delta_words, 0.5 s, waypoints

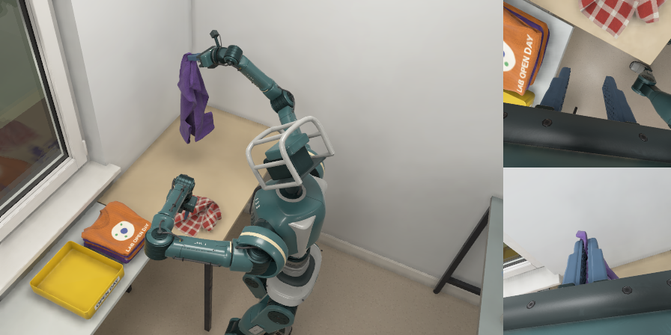R -168 1008 1636, -80 38 47, 52 4 85, 5. L -183 1437 1168, -14 98 12, 97 16 -20, 44. Base. Camera 1649, 5 70 71, 100 -7 0

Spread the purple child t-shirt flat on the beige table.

R right 0 tipaway 0 open 1 L right 0 tipaway 0 B499426541
